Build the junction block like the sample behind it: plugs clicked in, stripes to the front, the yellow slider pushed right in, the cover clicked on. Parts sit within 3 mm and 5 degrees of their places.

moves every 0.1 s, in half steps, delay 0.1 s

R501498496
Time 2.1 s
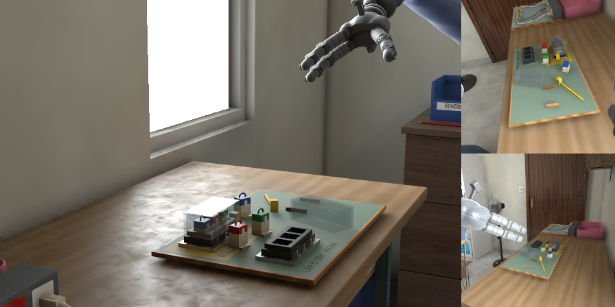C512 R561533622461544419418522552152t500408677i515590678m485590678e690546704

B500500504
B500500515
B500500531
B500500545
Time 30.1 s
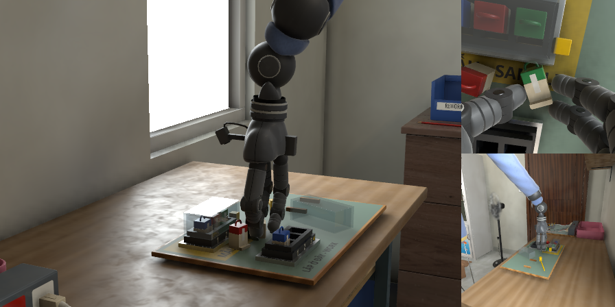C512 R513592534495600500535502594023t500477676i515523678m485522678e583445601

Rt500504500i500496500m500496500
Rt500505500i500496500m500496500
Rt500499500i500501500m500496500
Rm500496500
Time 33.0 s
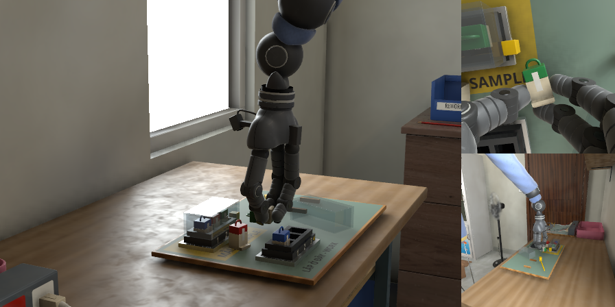C512 R517589543495600502564502577009t500482676i515520678m485505677e585445611

R490496518502564501500
R486498510502564501500
R483500507503564499500
R479498506503564499500
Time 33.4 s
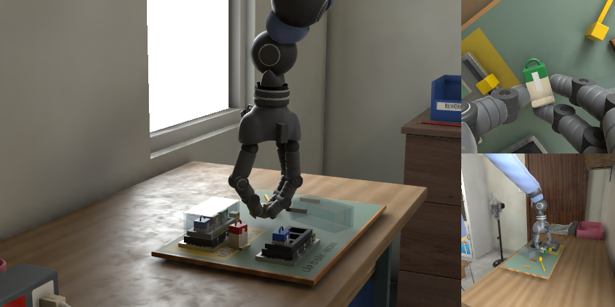C512 R515588548496600505592501539009t500482676i515520678m485505677e584449615

R480500504503564499500e484530491
R480500504504564501500
R481500507504562501500
R484504505502556501500
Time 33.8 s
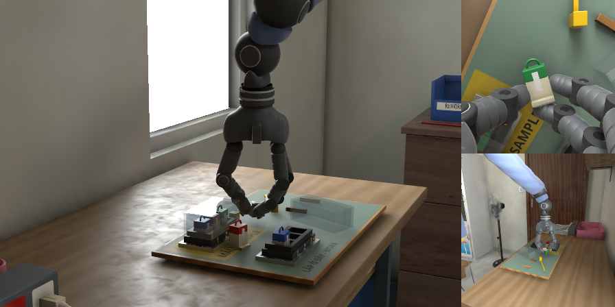C512 R511589550500600507600500493009t500482676i515520678m485505677e581455614

R486508504502548501500
R491512501502534501500
R496512501500520500500
R498508499500508500500
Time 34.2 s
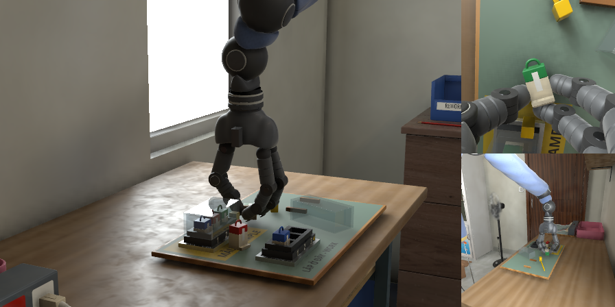C512 R508591552503600508591501460009t500482676i515520678m485505677e579461615

R501506498t500505498i500494498m500498499
Rt500502500i500498500m500499500
Rt500499500i500501500m500501500
R501498498t500498500i500502500m500502500
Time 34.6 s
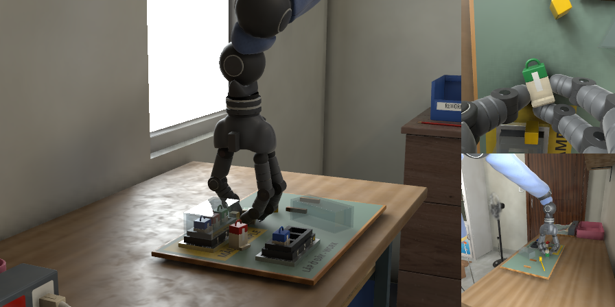C512 R507592552503600507590500456009t500482676i515520678m485506677e578463615

Rt500497500i500503500m500504500
Rt500496500i500504500m500505500
Rt500492500i500509500m500519501
Rt500494500i500506500
